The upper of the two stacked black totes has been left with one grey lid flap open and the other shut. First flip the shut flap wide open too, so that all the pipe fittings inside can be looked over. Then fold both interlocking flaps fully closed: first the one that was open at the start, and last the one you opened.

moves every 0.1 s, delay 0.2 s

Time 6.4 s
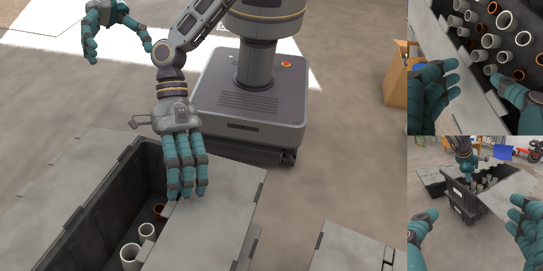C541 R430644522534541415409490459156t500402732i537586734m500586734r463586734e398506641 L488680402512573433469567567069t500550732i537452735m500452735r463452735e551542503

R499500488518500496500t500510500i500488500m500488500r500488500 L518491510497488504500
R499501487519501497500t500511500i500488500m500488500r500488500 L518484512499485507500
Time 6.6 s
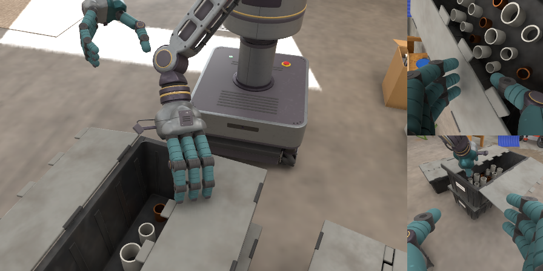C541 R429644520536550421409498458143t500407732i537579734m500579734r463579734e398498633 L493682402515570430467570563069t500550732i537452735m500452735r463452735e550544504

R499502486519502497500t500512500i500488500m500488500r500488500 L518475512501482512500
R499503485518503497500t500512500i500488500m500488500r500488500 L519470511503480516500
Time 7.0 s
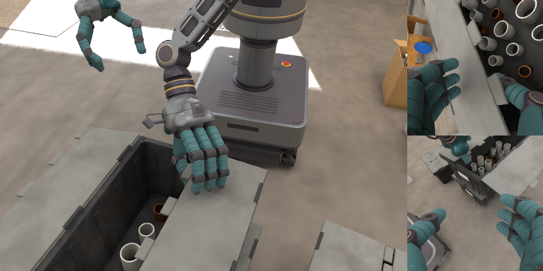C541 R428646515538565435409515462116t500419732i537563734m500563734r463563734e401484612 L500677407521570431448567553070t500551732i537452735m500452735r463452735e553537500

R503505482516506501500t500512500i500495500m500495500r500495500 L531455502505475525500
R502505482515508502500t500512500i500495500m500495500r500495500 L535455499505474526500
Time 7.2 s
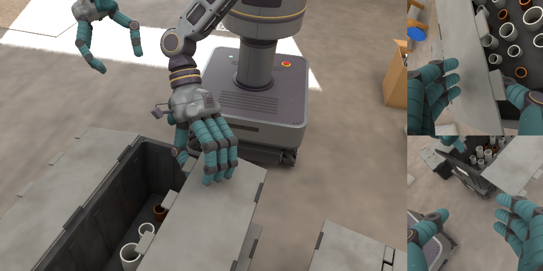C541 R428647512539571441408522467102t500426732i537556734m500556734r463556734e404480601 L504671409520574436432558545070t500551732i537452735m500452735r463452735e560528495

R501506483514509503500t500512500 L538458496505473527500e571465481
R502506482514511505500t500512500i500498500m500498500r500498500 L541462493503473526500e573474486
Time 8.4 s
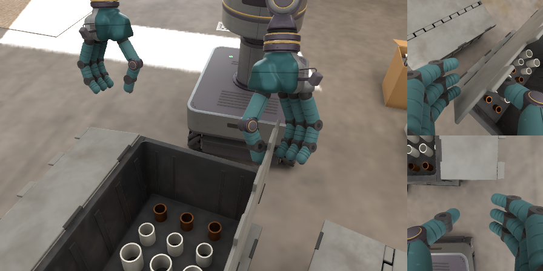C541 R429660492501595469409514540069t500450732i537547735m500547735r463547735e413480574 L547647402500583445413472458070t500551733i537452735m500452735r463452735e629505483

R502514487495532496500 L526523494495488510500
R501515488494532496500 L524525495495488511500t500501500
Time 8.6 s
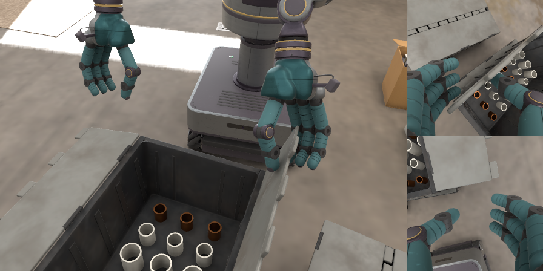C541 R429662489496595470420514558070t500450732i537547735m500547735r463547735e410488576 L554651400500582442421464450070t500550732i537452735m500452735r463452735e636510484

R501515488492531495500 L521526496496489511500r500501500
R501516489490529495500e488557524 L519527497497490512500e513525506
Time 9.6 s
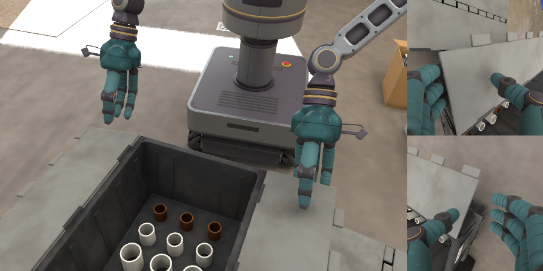C541 R428678478481588456507545589070t500449732i537548735m500548735r463548735e403537598 L571681396490577437462438431070t500550732i537451735m500452735r463453735e657546495

R499504500493504498500 L501508499500499505500
R500501501496501499500
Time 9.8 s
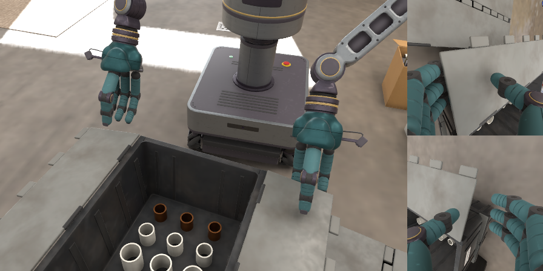C541 R428680477481585452516551584070t500449732i537548735m500548735r463548735e403546604 L571685396486576437468436430070t500550732i537451735m500452735r463452735e659551498

hold
R501499501 L501498501i500499500
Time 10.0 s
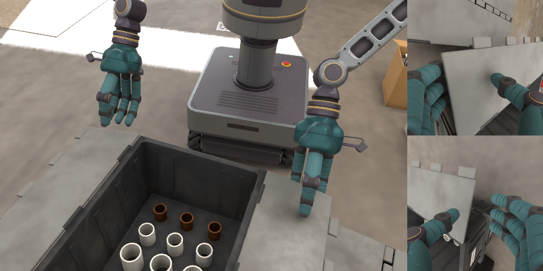C541 R427682477480583448520555581070t500449732i537548735m500548735r463548735e404551609 L572688396484576437471435430070t500550732i537452735m500452735r463452735e660555499

hold
hold
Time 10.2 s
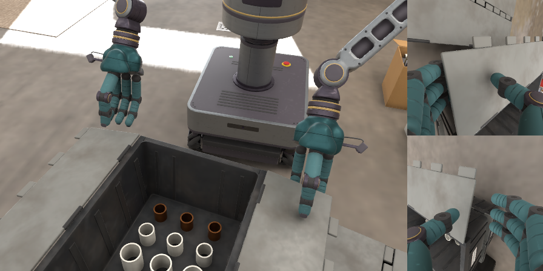C541 R427681477481583447520556580070t500449732i537548735m500548735r463548735e404552610 L571688395483576437471435430070t500550732i537453735m500452735r463452735e660555500

L500499500
R501497501 L499499500
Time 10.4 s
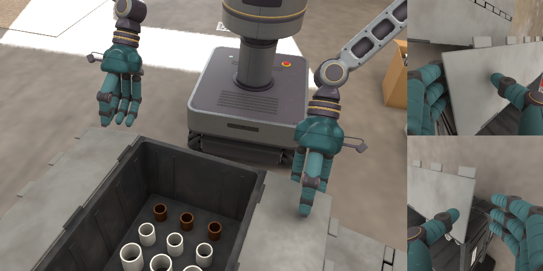C541 R427682477481583447520556580070t500449732i537548735m500548735r463548735e404552610 L571688396483576437471435430070t500550732i537452735m500452735r463452735e660555500

hold
R501497501
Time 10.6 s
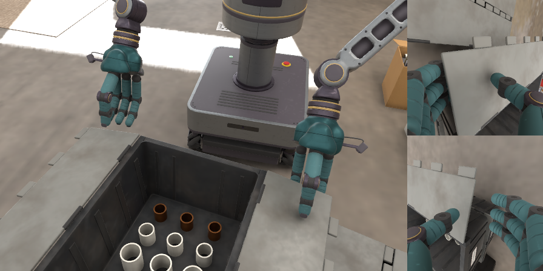C541 R427682477481582447520556580070t500449732i537548735m500548735r463548735e404552610 L571688395483576437471435430070t500550732i537452735m500452735r463452735e660555500

hold
hold
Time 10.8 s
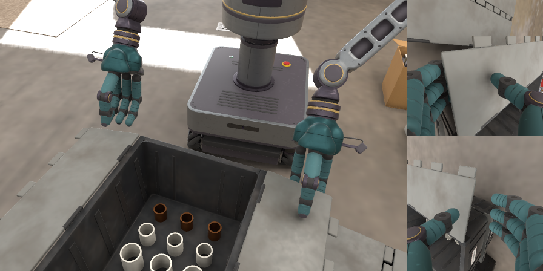C541 R428681477481582447520556580070t500449732i537548735m500548735r463548735e404552610 L571688395483576437471435430070t500550732i537452735m500452735r463452735e660555500

R498502493498500499500
R494506484496499499500
R491510477494499498500
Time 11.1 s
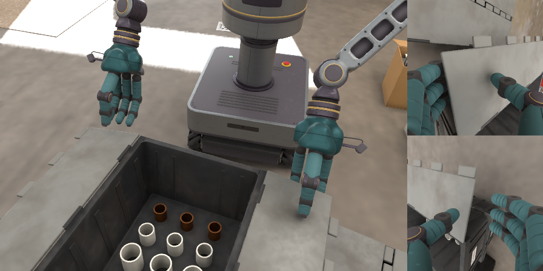C541 R428681477481582447520556580070t500449732i537548735m500548735r463548735e404552610 L571688395483576437471435430070t500550732i537452735m500452735r463452735e660555500

R490510474493499497500
R489509472493499497500
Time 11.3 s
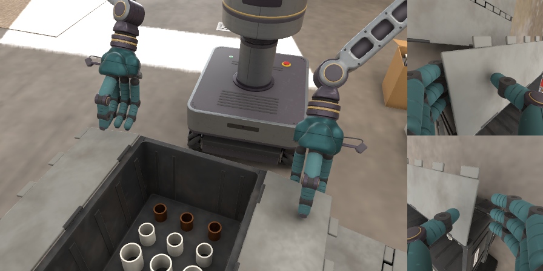C541 R426683473482581444520559578070t500449732i537548735m500548735r463548735e405554610 L571688395483576437471435430070t500550732i537452735m500452735r463452735e660555500

R489507472494498497500
R489503474496499498500
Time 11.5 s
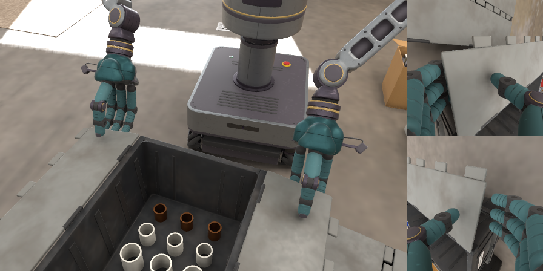C541 R424686467485579440521562576070t500449732i537548735m500548735r463548735e407557609 L571688395483576437471435430070t500550732i537452735m500452735r463452735e660555500

R491499479
R494490487500500500500
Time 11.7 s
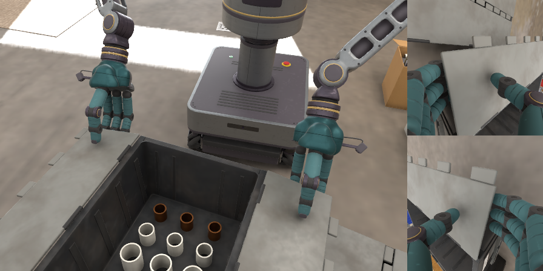C541 R421688461487577438522564574070t500449732i537548735m500548735r463548735e408559606 L571688395483576437471435430070t500550732i537452735m500452735r463452735e660555500

R496482495503500502500
R498474499505500504500
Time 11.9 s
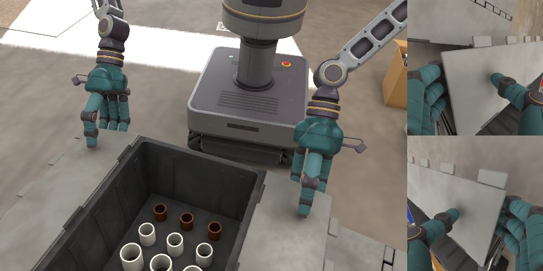C541 R419688457487577437522564574070t500449732i537548735m500548735r463548735e408559603 L571688395483576437471435430070t500550732i537452735m500452735r463452735e660555499

R500471499507500506500e495469477
R501468498507499508500e496466475
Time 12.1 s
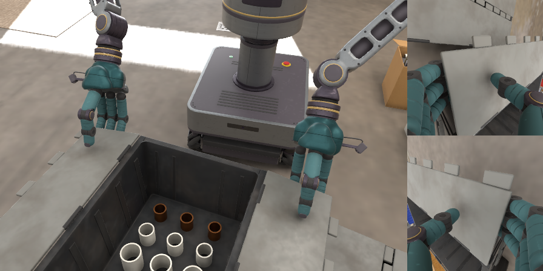C541 R419684457487578439521563575070t500449732i537549735m500548735r463548735e407555600 L571688395483576437471435430070t500550732i537452735m500452735r463452735e660555500

R504467498507497510500e498465472
R507466498507496511500i500498500e500465470
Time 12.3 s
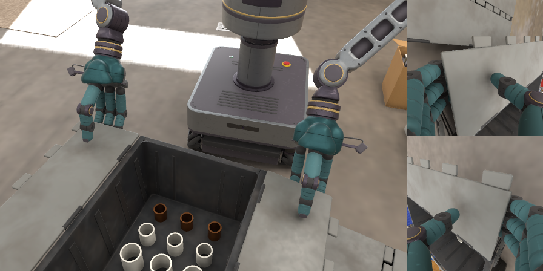C541 R418679457483580442519560578070t500449732i537549735m500548735r463548735e406549597 L571688395483576437471435430070t500550732i537452735m500452735r463452735e660555500

R511466498508495512500e503466467
R516466496508492513500
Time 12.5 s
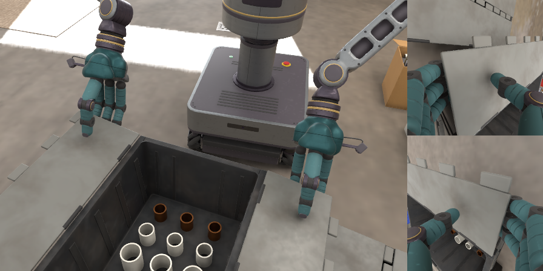C541 R419673456479581445513558580070t500449732i537548735m500548735r463550735e405543593 L571688395483576437471435430070t500550732i537452735m500452735r463452735e660555500

R520466493508490513500r500497499
R523468491509490513500r500496499
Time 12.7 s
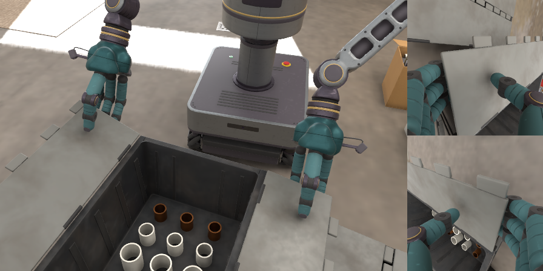C541 R421666456474581448504555583070t500449732i537548735m500548735r463550735e405537589 L571688395483576437471435430070t500550732i537452735m500452735r463452735e660555500

R526469489510489512500
R528472488511489511500r500495499
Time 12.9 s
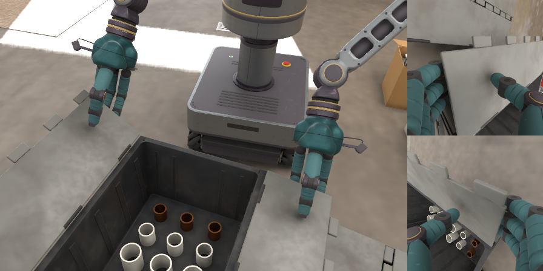C541 R425660455470581449493551586070t500449732i537547735m500548735r463551735e406530582 L571688395483576437471435430070t500550732i537452735m500452735r463452735e660555500

R529475488511488511500r500495499e523471455
R533479487512487511500e525475456
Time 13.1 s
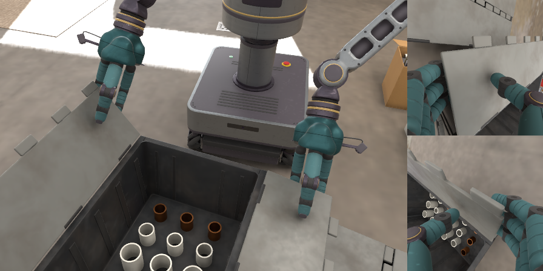C541 R430655452467581452481544588070t500449732i537547735m500548735r463550735e409523574 L571688395483576437471435430070t500550732i537452735m500452735r463452735e660555500

R536482487513486511500r500495499e530479454
R540486486513484512500e533482454
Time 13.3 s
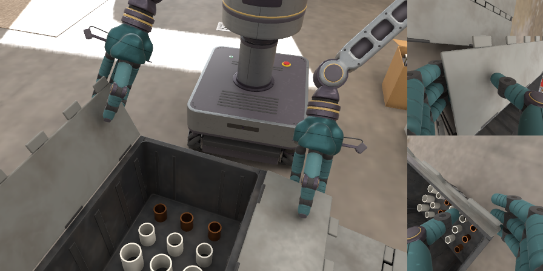C541 R435650450464582455470536588070t500449732i537547735m500548735r463549735e412516566 L571688395483576437471435430070t500550732i537452735m500452735r463452735e660555500

R540489487514482513500e537484454
R539495490515479516500e541490453
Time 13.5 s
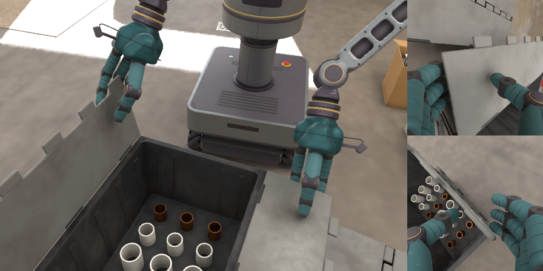C541 R443648447462582458458525587070t500449732i537547735m500548735r463547734e417512558 L571688396483576437471435430070t500550732i537452735m500452735r463452735e660555500

R537501493516477518500r500499500
R536508495517474520500r500501500
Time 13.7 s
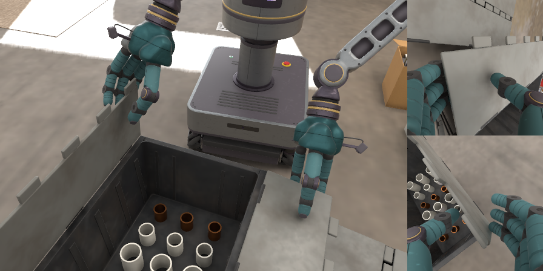C541 R450646445460583460444513582070t500449732i537547735m500548735r463545734e424508549 L571688395483576437471435430070t500550732i537452735m500452735r463452735e660555499

R535519499518472522500r500503501
R534528501518470523500 Li500501500
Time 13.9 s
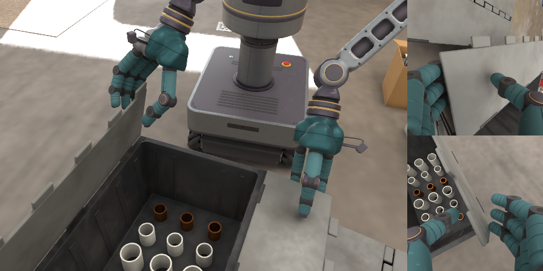C541 R458646443456581462430495572071t500449732i537547735m500548735r463545734e432506540 L571688395483576437471435430070t500550732i537452735m500452735r463452735e660554500

R532533503519469522500e554521463
R526537504518469521500e547523470
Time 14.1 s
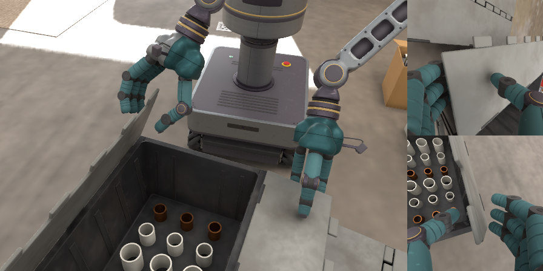C541 R464651442451579463419475553071t500449732i537547735m500548735r463547734e443506531 L571688395483576437471435430070t500550732i537452735m500452735r463452735e660555500

R520536503517469519500e540523478 Le498502499
R516528500516471514500t500501500e530514485
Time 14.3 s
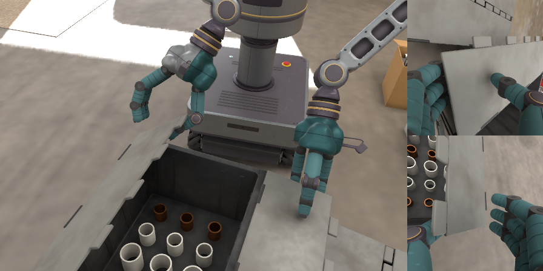C541 R471659443447576462415456530071t500449732i537547735m500548735r463547735e454510523 L571688395483576437471435430070t500550732i537452735m500452735r463452735e660555500

R515518496515475510500e522504490
R514507495514479504500e512495494
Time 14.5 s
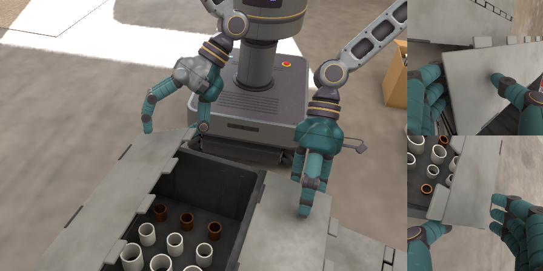C541 R474667443445573460419442505071t500449732i537547735m500548735r463547735e462514518 L571688395483576437471435430070t500550732i537452735m500452735r463452735e660555500

R513500496513483500500e504488498
R511499500512487497500e496485502
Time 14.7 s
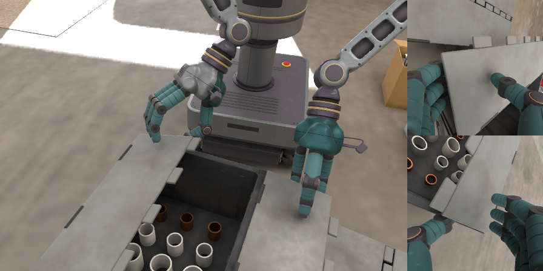C541 R477670442447574458424437485069t500451731i537547735m500548735r463547735e468515516 L571688395483576437471435430070t500550732i537452735m500452735r463452735e660555500

R509500504511490496500e493490503
R507502508510492495500e493493503
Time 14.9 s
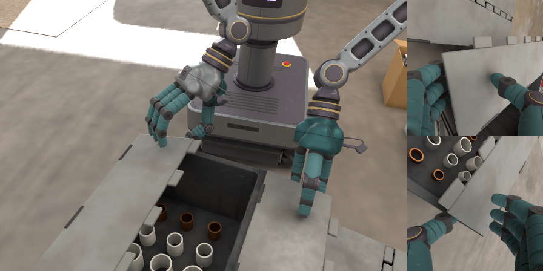C541 R480670441452578459427439470069t500451732i537547735m500548735r463547735e469513515 L571688395483576437471435430070t500550732i537452735m500452735r463452735e660555500

R505503511508494495500t500498501e492492504
R504502512507495495500t500499500e492494504
